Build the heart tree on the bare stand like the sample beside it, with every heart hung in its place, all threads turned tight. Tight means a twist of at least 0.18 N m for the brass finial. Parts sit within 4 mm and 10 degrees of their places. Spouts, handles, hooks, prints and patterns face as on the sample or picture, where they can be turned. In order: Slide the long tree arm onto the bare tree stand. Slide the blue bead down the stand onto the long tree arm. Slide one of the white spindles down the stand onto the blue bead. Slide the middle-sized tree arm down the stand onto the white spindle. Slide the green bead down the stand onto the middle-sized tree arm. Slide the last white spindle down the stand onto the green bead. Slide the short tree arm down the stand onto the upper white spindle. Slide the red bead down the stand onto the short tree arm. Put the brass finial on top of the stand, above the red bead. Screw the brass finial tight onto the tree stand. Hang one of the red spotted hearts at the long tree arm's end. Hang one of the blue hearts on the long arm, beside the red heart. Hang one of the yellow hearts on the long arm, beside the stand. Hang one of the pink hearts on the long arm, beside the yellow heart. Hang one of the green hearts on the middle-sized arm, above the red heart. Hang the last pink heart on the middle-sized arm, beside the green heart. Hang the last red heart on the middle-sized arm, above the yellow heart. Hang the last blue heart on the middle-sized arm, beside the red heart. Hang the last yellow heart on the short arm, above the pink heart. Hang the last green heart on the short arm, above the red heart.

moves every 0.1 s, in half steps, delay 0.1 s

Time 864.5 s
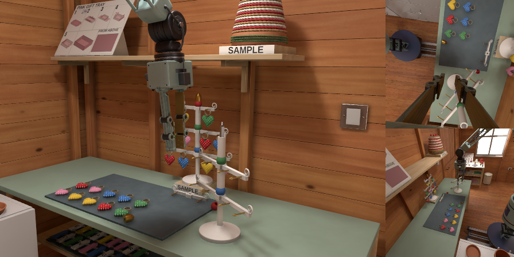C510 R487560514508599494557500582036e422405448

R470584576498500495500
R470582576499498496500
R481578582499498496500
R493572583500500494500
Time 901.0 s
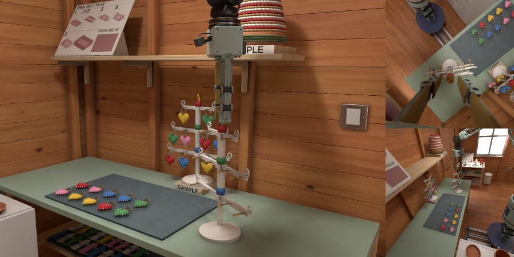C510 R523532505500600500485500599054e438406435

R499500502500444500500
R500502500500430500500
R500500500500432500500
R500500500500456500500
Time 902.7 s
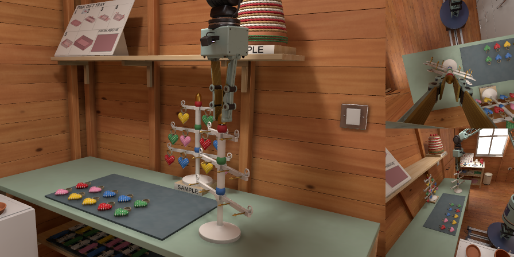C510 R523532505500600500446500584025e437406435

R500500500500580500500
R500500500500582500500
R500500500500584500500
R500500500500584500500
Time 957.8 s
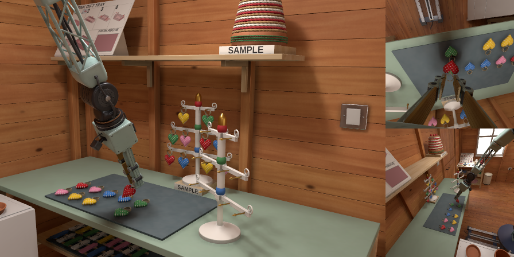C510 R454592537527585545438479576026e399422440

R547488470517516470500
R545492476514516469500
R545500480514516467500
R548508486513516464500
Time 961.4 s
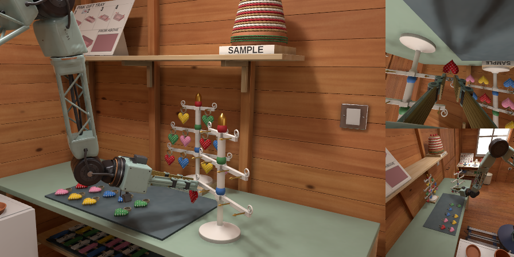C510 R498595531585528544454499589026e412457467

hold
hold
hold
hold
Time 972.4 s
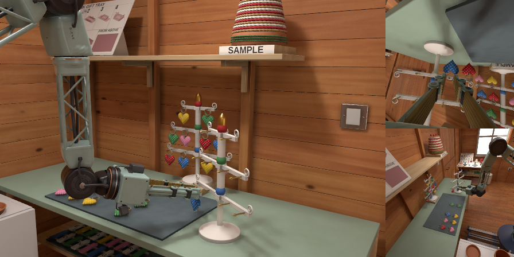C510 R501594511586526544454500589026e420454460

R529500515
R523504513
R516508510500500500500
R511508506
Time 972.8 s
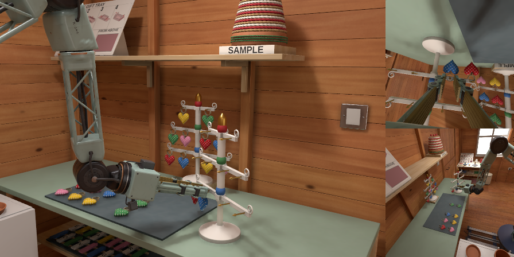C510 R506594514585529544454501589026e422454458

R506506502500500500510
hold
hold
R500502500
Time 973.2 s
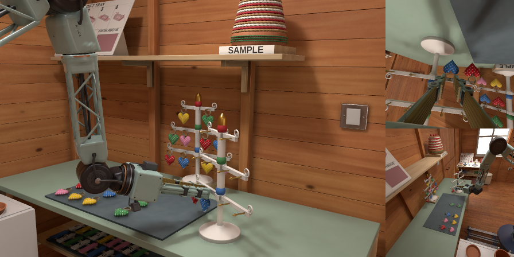C510 R507595514585529544454501589036e423455458

hold
hold
hold
R492498497
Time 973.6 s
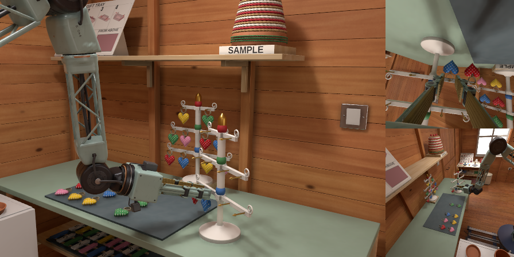C510 R507596514585529544454501589036e423455458

R486498493
R471496485
R459496479
R440494478501500503500
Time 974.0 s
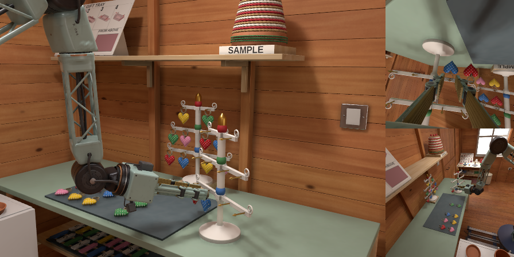C510 R502595511585529544454501589037e421454459

R430494483502500507500
R427496497498496516500
R429498513495492526500
R434500529494490534500
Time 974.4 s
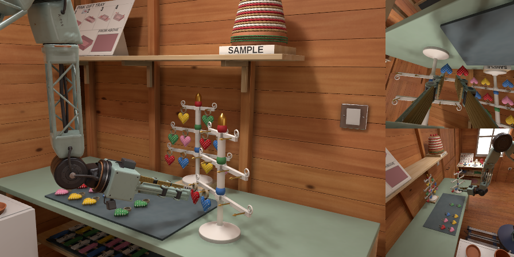C510 R487594510580537547451496587037e412445457

R436504541493488538500
R438504548492488540500
R438504548489486541500
R436502547487484540500
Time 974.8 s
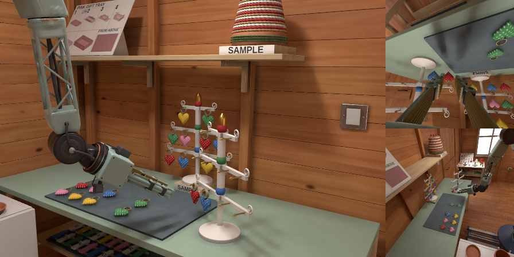C510 R475595519565557550447488584037e404433450

R437502545488484538500
R438502548487484536500
R438504548487484536500
R438502548485484535500
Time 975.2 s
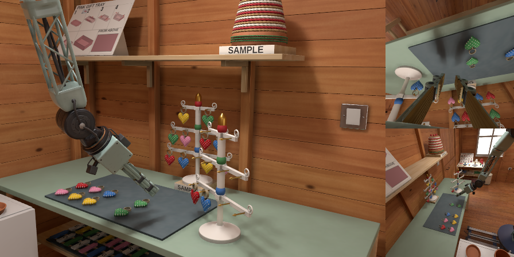C510 R462596528545575549443482580036e400425444

R439500546483482534500
R438500548482482532500
R439500546481482529500
R435500551478482526500
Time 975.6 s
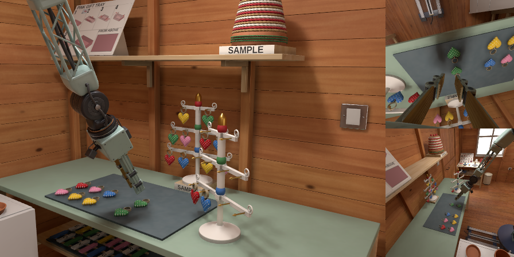C510 R450597536523588542438480576037e399425443

R432496558476482525500
R433498556477482523500
R438504548477482523500
R439504546475482521500
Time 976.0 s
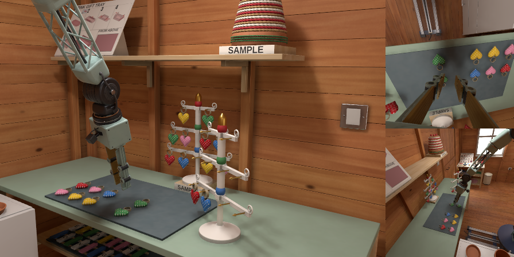C510 R436597547505596527432483572037e397430451

R436504547474482518500
R439506546473482516500
R439508546474482514500
R442514543472482513500
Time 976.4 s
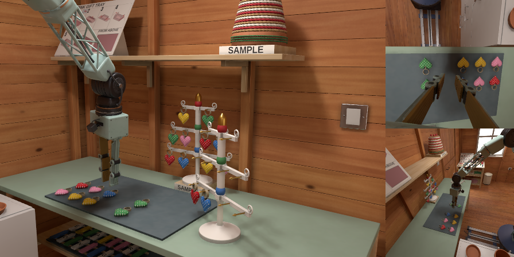C510 R424598556493599507425490566037e394442463

R444520541471484511500
R453530536471486509500
R462538529476488506500
R476538519484492503500
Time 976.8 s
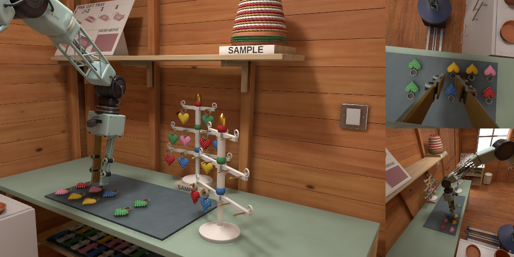C510 R414603563487598486419498559037e391461478

R485534512491496501500
R494522504
R499514502
R500506500
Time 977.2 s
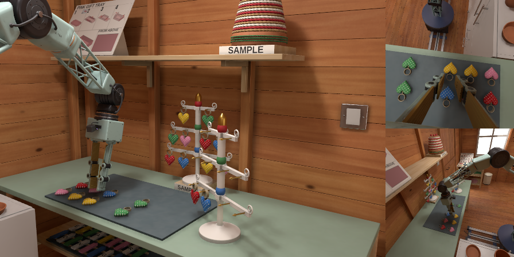C510 R412608565487597481418501557037e390468482

R500502500
hold
hold
hold
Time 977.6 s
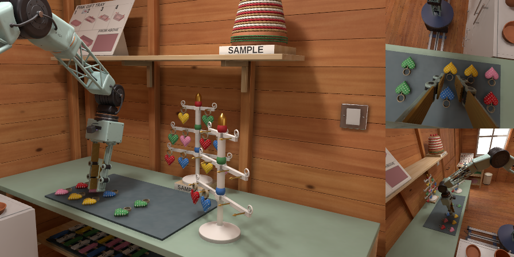C510 R412608564487598482418500557037e391468482

R500510500
R500522500
R501536503500498500500
R501540503
R501532503500498500500
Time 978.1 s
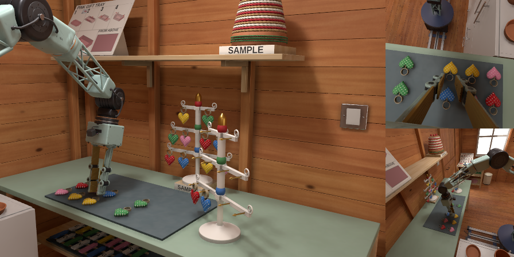C510 R412613565487597482418500557037e391471484

R500520500
R500508500
hold
hold
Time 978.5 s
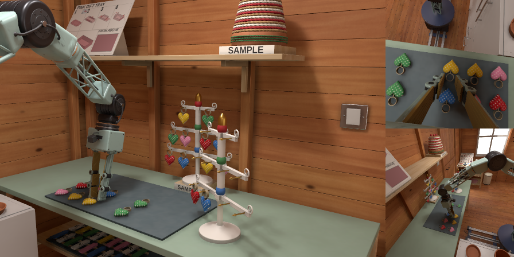C510 R412617565487597481417500556036e391473485

R500498500500500500475
R500500500
hold
hold
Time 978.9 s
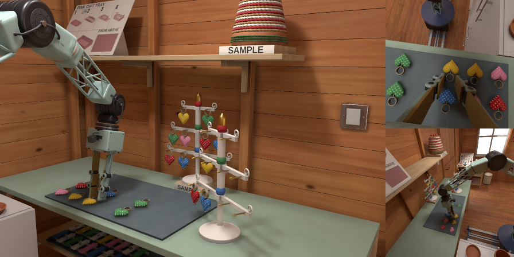C510 R412617565487597481417500556027e391473485

hold
hold
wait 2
R500492500
R500482500
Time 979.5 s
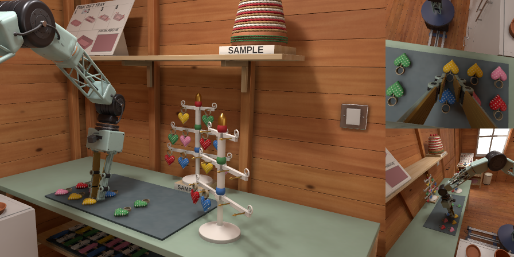C510 R412617565487597481417500556026e391473484

R504468495502500501500
R510460491502502501500
R523456477509506499500
R536458464517508495500
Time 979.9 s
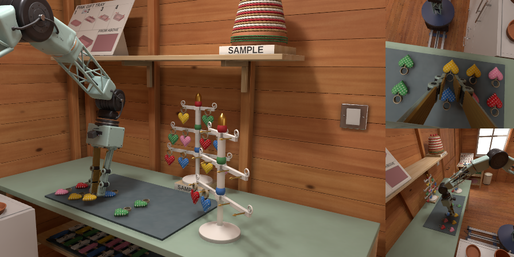C510 R413610564487598483418499557026e392465480

R551466446524512494500
R561474437529514491500
R568482431529516489500
R570480430529516485500
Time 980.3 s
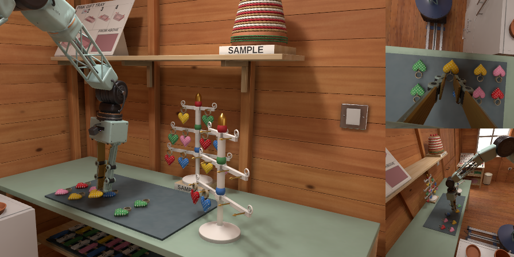C510 R424604553491600502423492563026e397444463

R570482432528516482500
R570482432527516480500
R570482432527516480500
R570482432525516477500
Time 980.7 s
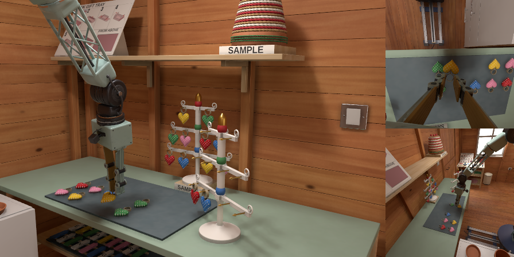C510 R439601538504597524430486570026e400428447

R570482430523516477500
R569484434522516476500
R570484432522516474500
R571488428522516474500
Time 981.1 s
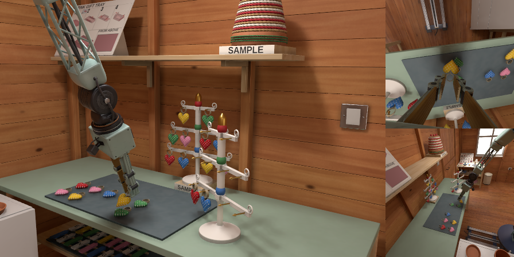C510 R453596525523589539436484575026e401420437

R581492417521516471500
R575486429517516470500
R571486432514516467500
R574486431515516465500
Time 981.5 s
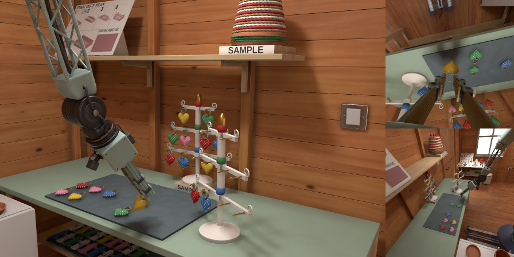C510 R468593509543576549440484578026e407420432

R573486433515516465500
R575488436513516464500
R577494441511516464500
R579502446512516462500
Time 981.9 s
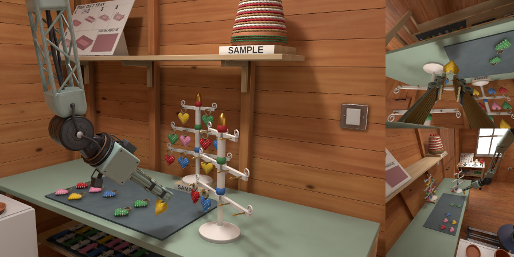C510 R483590495563559551444489582026e417426434

R585512454513516460500
R585518461513516460500
R581520470512514462500
R573520480510512465500
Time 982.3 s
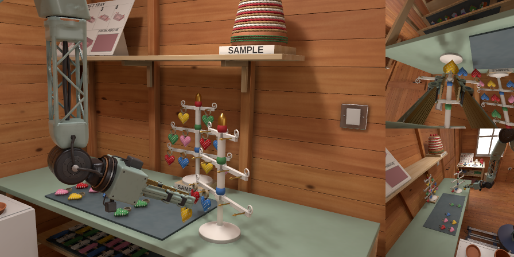C510 R500592484579538548450496587026e432444442

R558516492508508473500
R544512501504506482500
R525506507
R514506509
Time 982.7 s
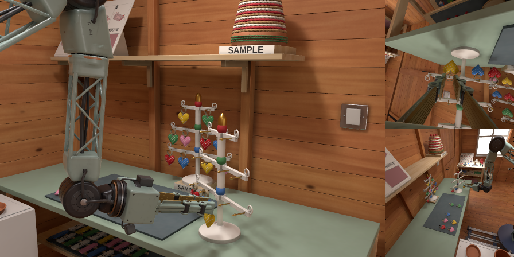C510 R511594482586523545454500589026e440457446

hold
hold
hold
hold
hold
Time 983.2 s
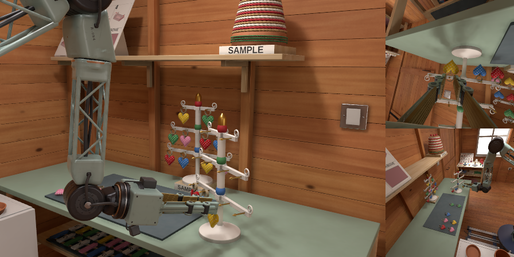C510 R512594483587522545454500589026e440457446

R505498504499500504500
R511498506496500505500
R520498509495500509500
R525496513495498509500
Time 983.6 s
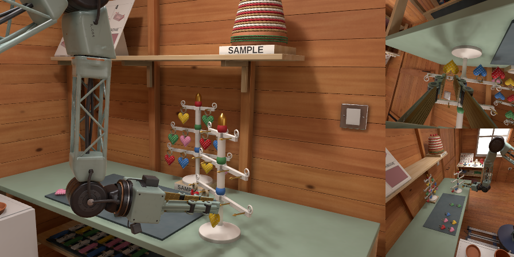C510 R514594484586525544454500589026e440455445

R531498515
R529500515
R523504513499500502500
R516506510
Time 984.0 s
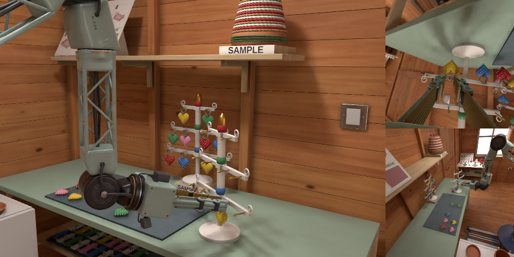C510 R520594487585528544454500589026e440453442

R509508505
R506506502500500500510
hold
R500502500
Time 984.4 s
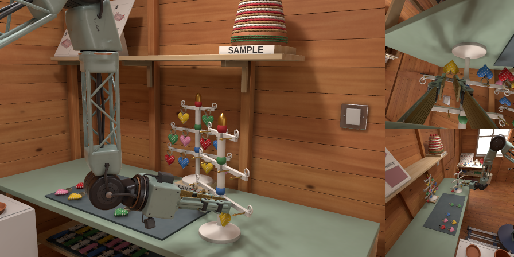C510 R521595487585529544454500589034e441453442

hold
hold
hold
R492498497
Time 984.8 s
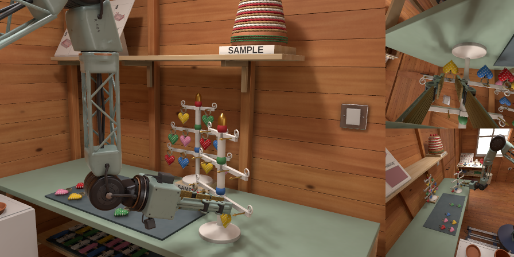C510 R521595487585529544454500589036e441454442

R486498493
R469496485505502498500
R456496480506502494500
R438494484502500501500
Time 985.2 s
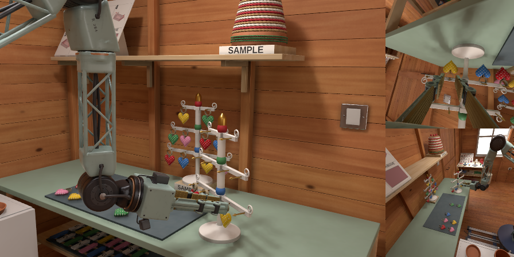C510 R515595485586527544454499589037e440454444

R428494493497496509500
R422494516495492519500
R421500541494490528500
R421502565492488533500
